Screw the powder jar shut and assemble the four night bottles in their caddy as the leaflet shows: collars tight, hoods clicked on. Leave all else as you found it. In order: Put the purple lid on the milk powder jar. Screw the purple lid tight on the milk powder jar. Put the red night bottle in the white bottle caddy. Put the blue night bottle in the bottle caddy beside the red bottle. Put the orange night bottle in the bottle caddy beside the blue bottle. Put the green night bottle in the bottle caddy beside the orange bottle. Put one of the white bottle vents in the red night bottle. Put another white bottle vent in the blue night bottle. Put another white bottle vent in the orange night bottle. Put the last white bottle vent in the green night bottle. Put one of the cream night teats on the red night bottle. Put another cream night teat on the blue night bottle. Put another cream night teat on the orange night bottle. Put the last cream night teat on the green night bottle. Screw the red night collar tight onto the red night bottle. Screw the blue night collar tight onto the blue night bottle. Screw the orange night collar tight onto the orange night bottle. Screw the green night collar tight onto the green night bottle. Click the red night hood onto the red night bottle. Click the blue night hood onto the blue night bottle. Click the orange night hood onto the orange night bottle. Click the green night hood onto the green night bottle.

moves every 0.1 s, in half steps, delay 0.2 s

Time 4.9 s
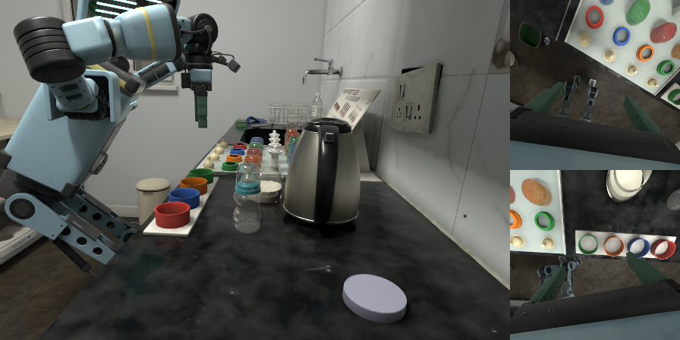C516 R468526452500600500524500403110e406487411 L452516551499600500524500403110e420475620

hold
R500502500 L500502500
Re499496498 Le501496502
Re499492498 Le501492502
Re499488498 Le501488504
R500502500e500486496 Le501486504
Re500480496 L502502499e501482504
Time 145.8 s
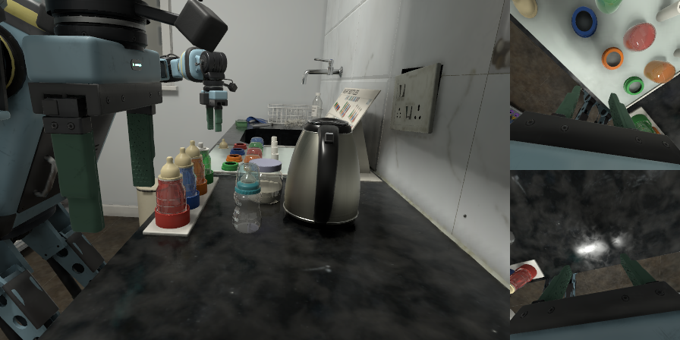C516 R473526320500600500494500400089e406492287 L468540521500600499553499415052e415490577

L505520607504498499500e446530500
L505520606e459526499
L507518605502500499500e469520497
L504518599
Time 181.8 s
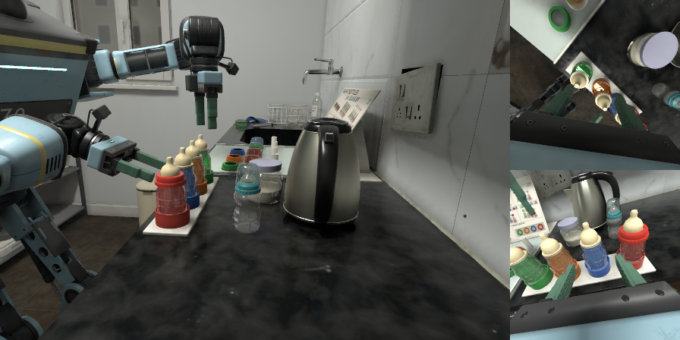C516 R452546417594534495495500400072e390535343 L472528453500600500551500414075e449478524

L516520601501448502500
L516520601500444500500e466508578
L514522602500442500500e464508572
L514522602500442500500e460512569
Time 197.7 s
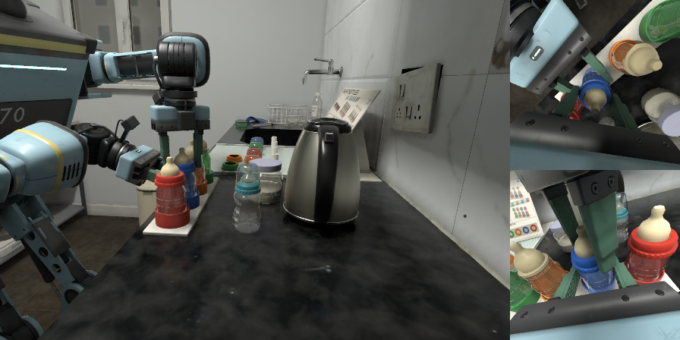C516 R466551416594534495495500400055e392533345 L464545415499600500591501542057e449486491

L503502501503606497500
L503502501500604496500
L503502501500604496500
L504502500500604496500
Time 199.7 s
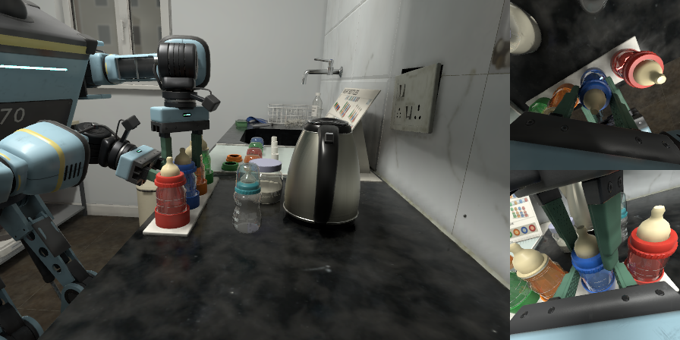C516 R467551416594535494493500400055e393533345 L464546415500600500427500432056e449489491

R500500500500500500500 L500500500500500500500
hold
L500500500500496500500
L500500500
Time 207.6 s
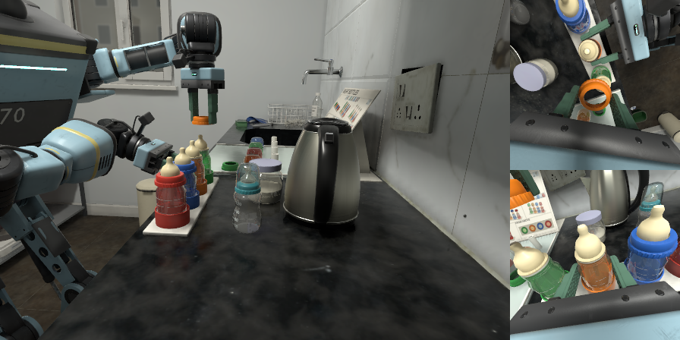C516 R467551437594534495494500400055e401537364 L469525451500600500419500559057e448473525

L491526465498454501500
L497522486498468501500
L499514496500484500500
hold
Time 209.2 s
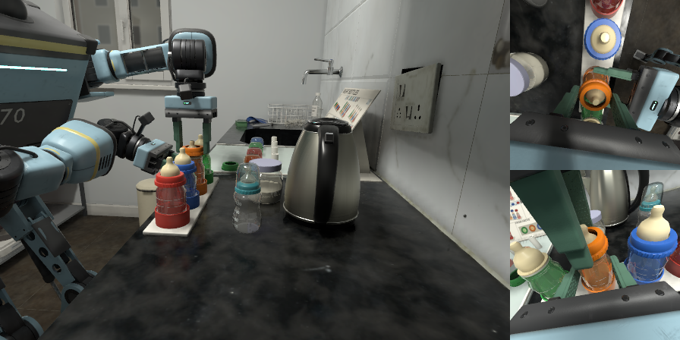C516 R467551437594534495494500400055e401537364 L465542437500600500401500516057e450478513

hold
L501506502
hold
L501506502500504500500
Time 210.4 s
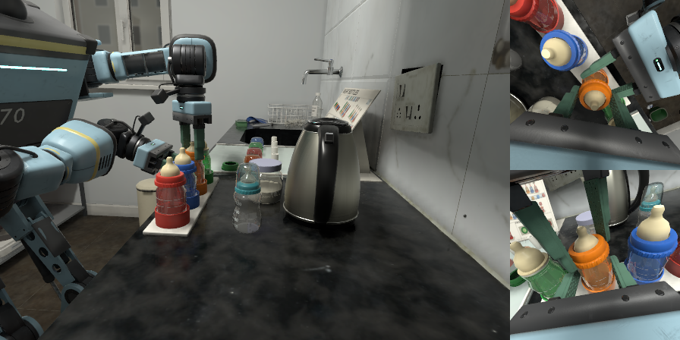C516 R467551437594534494494500400055e401537364 L465544437500600500447500585057e451482513

L501506502502612499500
L501502502504612499500
L501500502502610499500
L501500502501610497500
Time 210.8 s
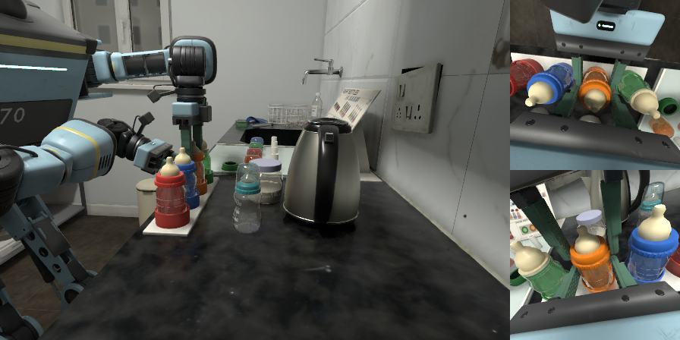C516 R467551438594534495495500400055e401537364 L465545437500600499528501596057e451483513

L501500504503610497500e500500500
L501500504503610497500
L501500502503610497500
L501502502503612497500
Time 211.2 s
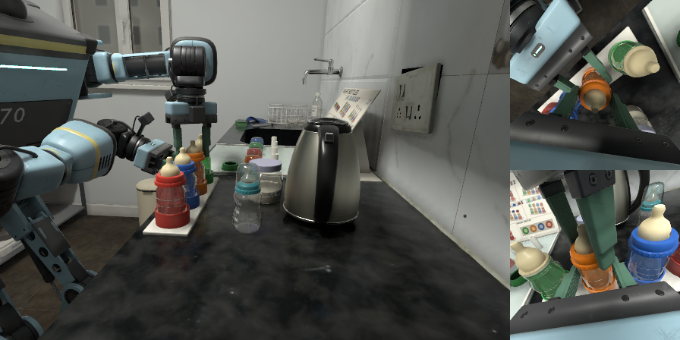C516 R467551438594533495495500400055e401537364 L465545437500600499589501545057e451485513

L501500504503612497500
L501500504503610497500e500498500
L501500502501610497500
L503500501501610497500
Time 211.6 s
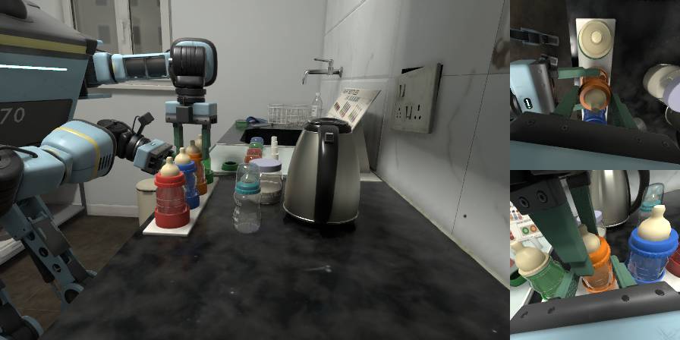C516 R467551438594533495495500400055e401537364 L465545437499600500593501464057e451486513

L503500501501610497500
L501500502501610497500
L501500502501610497500
L501498502499612498500e500498504
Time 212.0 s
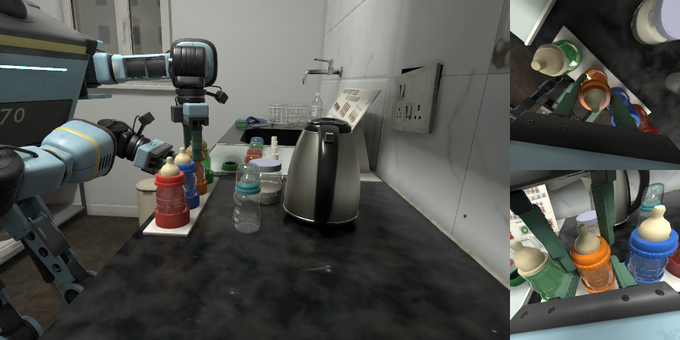C516 R467551438594534495494499400055e401537364 L465545437499600500536501407057e451487513

L501498502499612498500
L501498502501610497500
L501500502502610499500
L501498502502606499500
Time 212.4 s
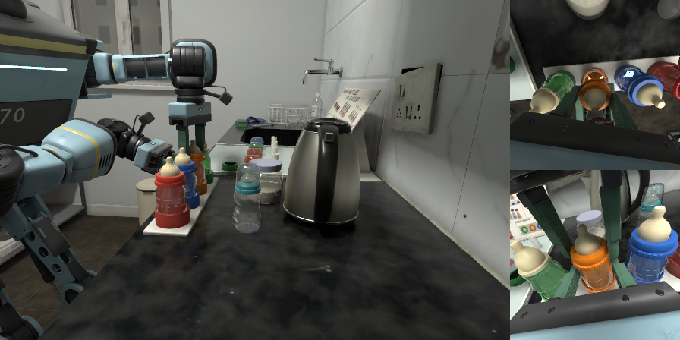C516 R467551438594534495494499400055e401536364 L465545437500600500455500411057e451487513

L501498502502586499500
L501498502502562499500
L501498502500534500500
hold
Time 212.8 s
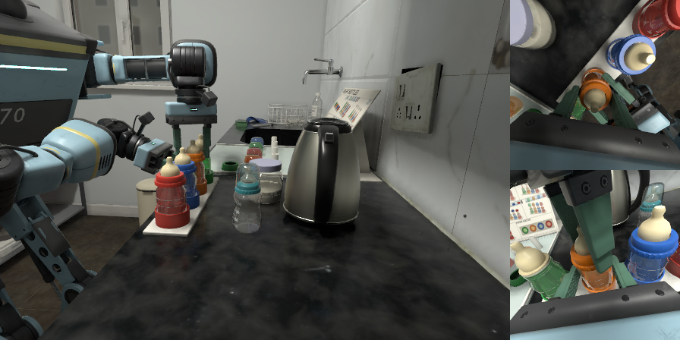C516 R467551438594534495495500400055e401536364 L465545437500600500408500462057e451489513

hold
L500500500500500500500
hold
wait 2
L500500500500500500500
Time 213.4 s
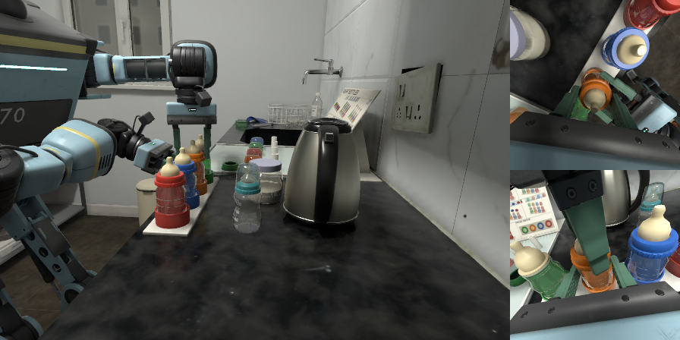C516 R467551438594534495494500400055e401537364 L465545437500600499404500472057e451489514

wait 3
L500500500500500500512
hold
hold
L500498500500484500500
L501498502500460500500
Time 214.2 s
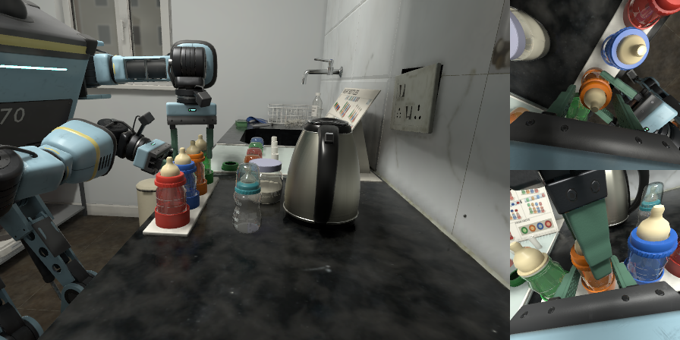C516 R467551437594534495494500400055e401537364 L465545437500600499404500472069e451489513

L501498502500434500500
L501498502501410502500
L500500500499396503500
L500500500498390501500
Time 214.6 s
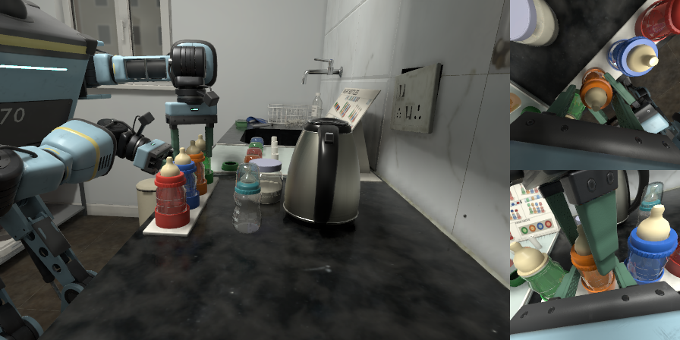C516 R467551437594534495494500400055e401537364 L465545437500600500416500446069e451489514

L500500500498390501500e500492500
L500500500498390501500
L500500500499390503500
L500500500499390503500
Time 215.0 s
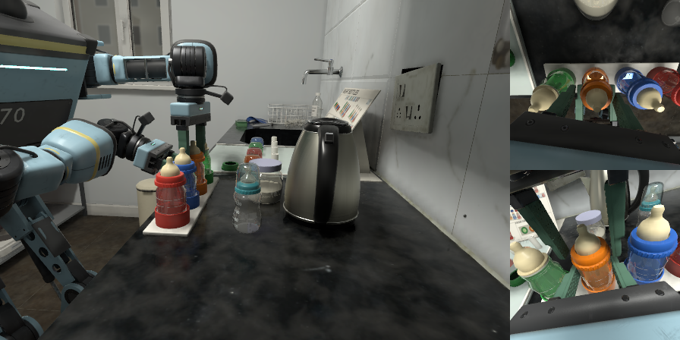C516 R467551437594534495494500400055e401537364 L465545437500600500481500402069e451489514

L500500500498392501500
L500500500500392500500e499490498
L500500500500390500500
L499500498498390501500
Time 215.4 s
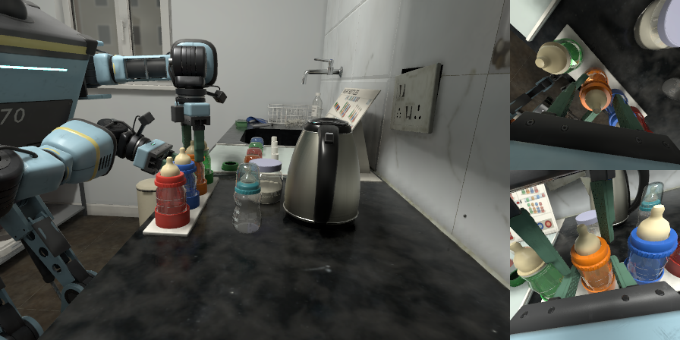C516 R467551437594534495494500400055e401537364 L465545437500600500560500420069e451488514

L500502500498390501500
L501500502498390501500
L500500500498392501500e499492503
L500500500499392503500
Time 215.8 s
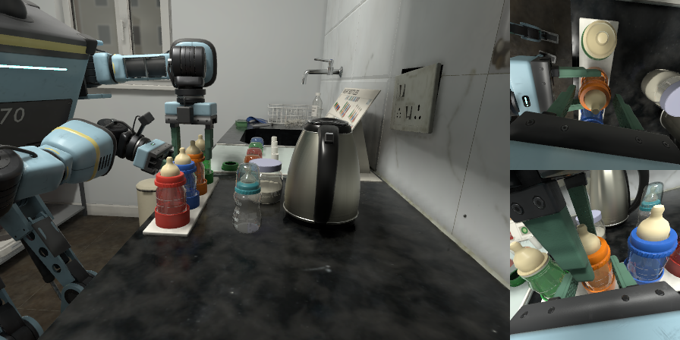C516 R467551437594534495494500400055e401537364 L465545437500600500600500490069e451487513

L500498500499390503500
L500500500498390501500
L500500500498406501500
L500500500500428500500e499490498
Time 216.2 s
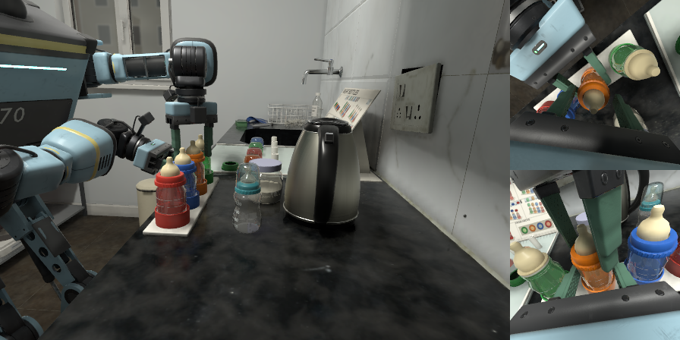C516 R467551437594534495494500400055e401536364 L465545437500600500574500567069e451486513

L500500500500456500500
L500500500500482500500
L500500500
L500500500500500500477
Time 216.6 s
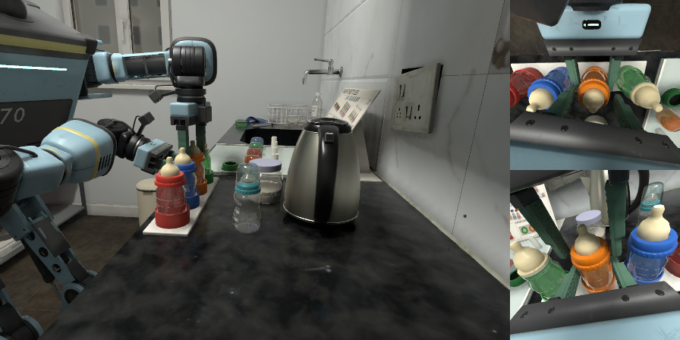C516 R467551437594534495494500400055e401537364 L465545437500600500528500596069e451485513

hold
hold
hold
hold
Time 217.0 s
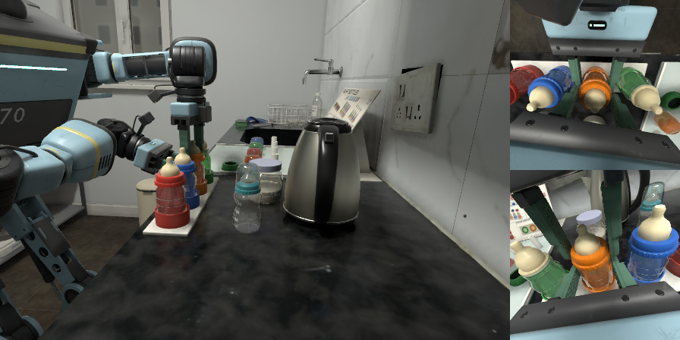C516 R467551438594534495495500400055e401537364 L465545437500600500526500597057e451485513

hold
L501502502500512500500
L501502502502526499500
L501504502502546499500
L501504502502564499500
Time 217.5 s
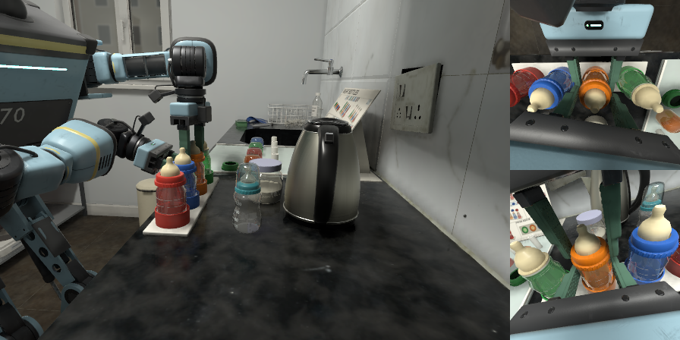C516 R467551438594534495495500400055e401536364 L465545437500600499532500595057e451485513

L501502504502582499500
L501502504502598499500
L501502504501604497500
L501502502503606497500
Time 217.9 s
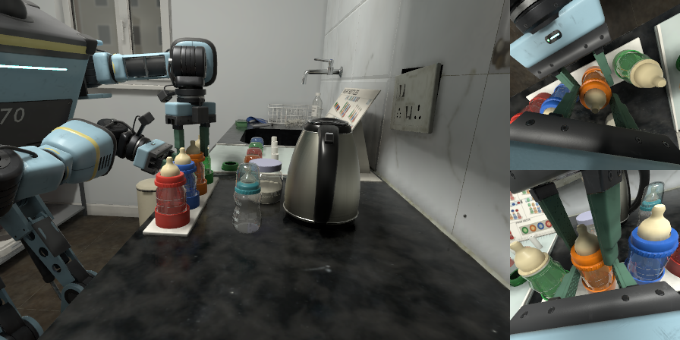C516 R467551438594534495495500400055e401537364 L465545437500600499575501566057e451486513

L501502502503606497500e500498496
L501502502503606497500
L501502504503604497500
L501502504503606497500
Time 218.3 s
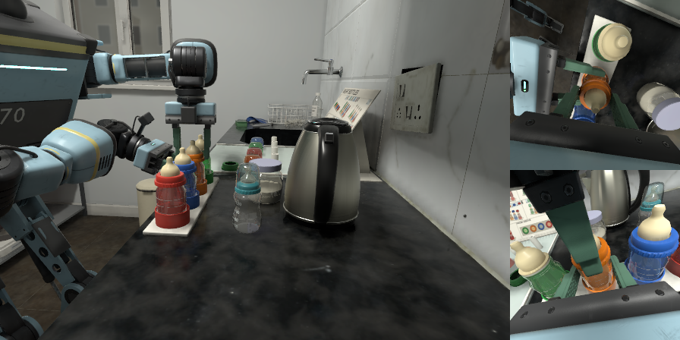C516 R467551438594533495495500400055e401537364 L465545437499600499600501493057e451487513

L503502501501606497500
L503502501501604497500
L503502501501604497500
L501502502501606497500e500498504
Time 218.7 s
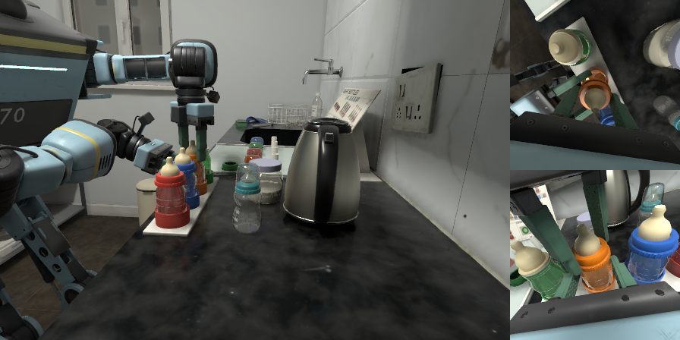C516 R467551438594533495495499400055e401537364 L465545437499600500565501424057e451488513

L501502502499606498500
L501500502499602498500
L501500502499590498500
L501500502499576498500
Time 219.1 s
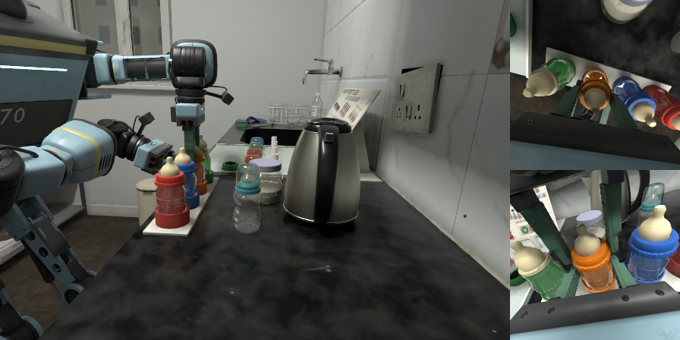C516 R467551438594534495495499400055e401537364 L465545437500600500492500400057e451488513

L501500502500554500500
L501500502500536500500
L501500502500530500500
L501500502500528500500
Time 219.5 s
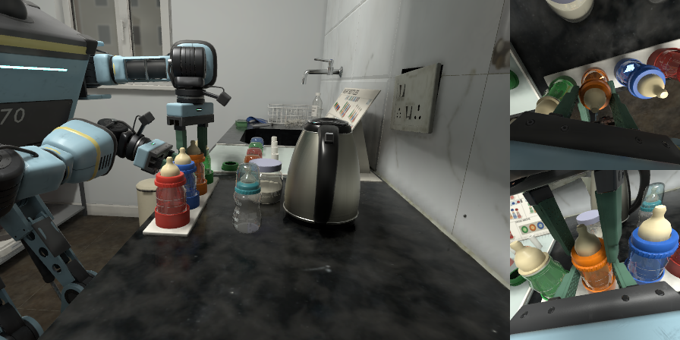C516 R467551438594534495495499400055e401537364 L465545437500600500445500416057e452489513

L501500502502528499500
L501500502502528499500
L501500502500528500500
L501500502500528500500e500494500
